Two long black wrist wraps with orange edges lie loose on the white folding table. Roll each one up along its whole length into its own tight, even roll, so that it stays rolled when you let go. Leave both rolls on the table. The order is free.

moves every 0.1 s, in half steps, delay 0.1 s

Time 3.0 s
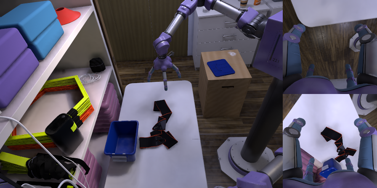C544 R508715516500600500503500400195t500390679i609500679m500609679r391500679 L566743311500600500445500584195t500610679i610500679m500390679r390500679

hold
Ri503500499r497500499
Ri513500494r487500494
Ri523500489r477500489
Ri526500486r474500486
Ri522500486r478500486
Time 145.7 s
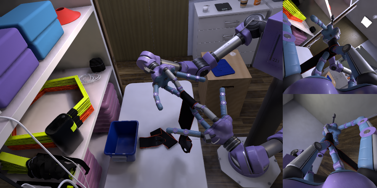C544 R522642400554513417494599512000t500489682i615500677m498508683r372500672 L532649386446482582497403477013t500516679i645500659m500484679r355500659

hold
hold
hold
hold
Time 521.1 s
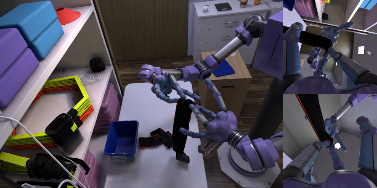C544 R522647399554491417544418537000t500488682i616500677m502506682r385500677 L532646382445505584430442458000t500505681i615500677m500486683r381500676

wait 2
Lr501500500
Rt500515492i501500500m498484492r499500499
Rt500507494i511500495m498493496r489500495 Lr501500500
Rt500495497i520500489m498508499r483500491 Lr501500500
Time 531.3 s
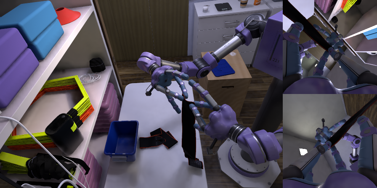C544 R522645400553519417584502554000t500494682i617500677m500513683r380500675 L532645383446519582416500445000t500505681i615500677m500486683r384500677

R502494500526506474500r504500501 L500496500512492469500
R500496498532512451500 L498498500530486451500
R500494498541518433500r503500501 L498498500547482436500
R498494498546520418500 L498498500556480425500
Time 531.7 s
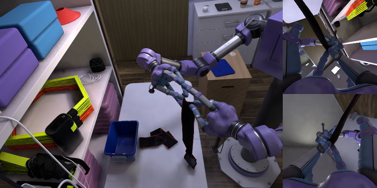C544 R522644400553523418583469545000t500494682i616500677m500513683r384500676 L532644383447524581424530442000t500505681i615500677m501486683r385500677

R496496496545520412500 L498500498562478423500
R494498496547520410500 L498500498564480423500
R496498496547518410500 L498500498564482421500
R494498496549516412500 L498500496560484421500
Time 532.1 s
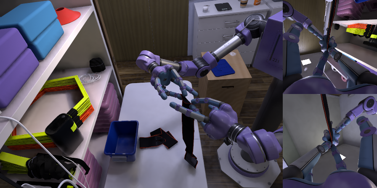C544 R521643399554517417548414514000t500494682i616500677m501513683r384500677 L532644383446517583467586461000t500505681i615500677m501486683r385500677

R494500496552516418500 L496500498554484422500
R494498496552514424500 L496500498550484422500
R496500496552514426500 L498498500548486422500
R494502494554514426500 L498500498548486422500
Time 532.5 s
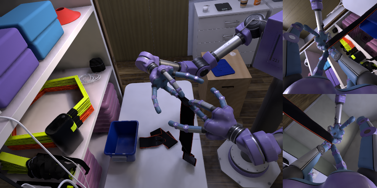C544 R520643399554515417497402480000t500494682i616500677m501513683r384500677 L531644382446516582518598493000t500505681i615500677m502486683r385500677

R496502496554516424500 L498500498548484422500
R496504496554516424500 L498502498548482420500
R496506498552516424500 L498502498550482420500
R496506498552518422500 L498504498552482420500
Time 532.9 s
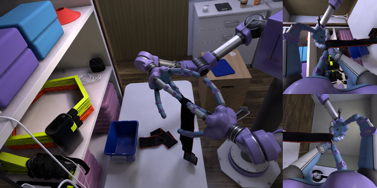C544 R519644398554518418440440448000t500494682i616500677m502512683r384500677 L531644382446519582572561533000t500505681i615500677m502487683r385500677

R498506500554518420500 L498504498552482420500
R498506500554518420500 L500504500552482420500
R498508500554518418500 L500504500556482419500
R500508502552518416500 L502504500558480419500
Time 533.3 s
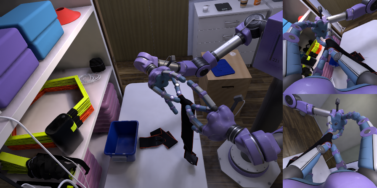C544 R518645398553519418416507447000t500494682i616500677m502512683r384500677 L530645381446519582583495555000t500505681i615500677m503487682r385500677

R502510504549516412500 L502506500562482421500
R504510504545516408500 L502506500566484423500
R504512502540512403500 L502508500572488426500
R506510504534508399500 L502508502579492430500
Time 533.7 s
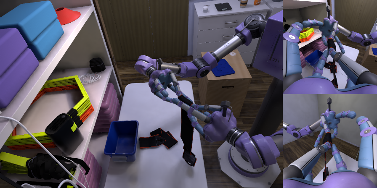C544 R519647398554512417438573470000t500494682i616500677m503512683r384500677 L531646381446512583553428545000t500505681i615500677m503487682r385500677

R506510504530502397500 L502510504583498431500
R508510503530498397500 L502508504583504431500
R508506501525494412500 L502506504572506442500
R506504502519492434500 L502504502553506456500
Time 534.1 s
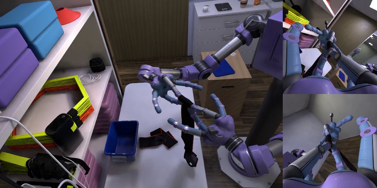C544 R520648399554490416506600492000t500494682i616500677m503512683r384500677 L531647382446491584506400493000t500505681i615500677m504487682r385500677

R502502500511494461500 L502502502532506475500
L500500502513504491500
hold
hold
